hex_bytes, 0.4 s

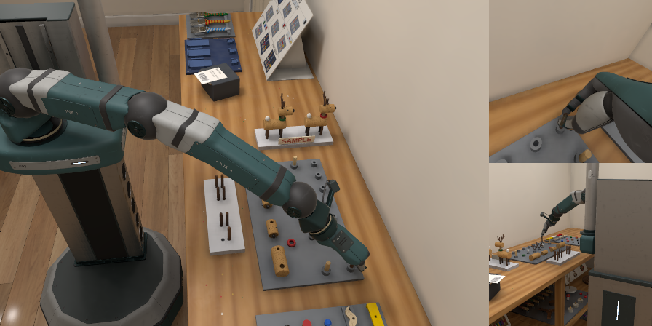R 279 817 511, 34 90 28, 63 0 -78, 0, tips 15 35 125, 16 55 126, 7 44 74. Base. Camera 1707, 1 71 71, 100 -2 0

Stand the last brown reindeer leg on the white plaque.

85D7FA74A800800800FFF8008008008008008008018017CA800800800
